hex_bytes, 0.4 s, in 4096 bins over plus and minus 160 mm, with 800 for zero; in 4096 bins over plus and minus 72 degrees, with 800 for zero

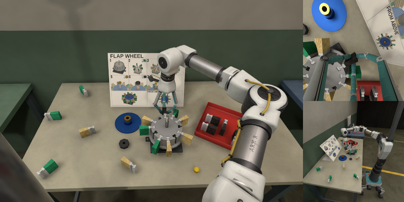R 72 665 620, -1 100 0, 85 1 53, 19, tips 0 -16 199, 14 8 199, -13 8 200. Base. Camera 752, 1 69 72, 100 -1 0

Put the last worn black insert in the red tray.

7FA7FF7BF8037E0800FE88008777D47667A57BC8957A57BD800800800
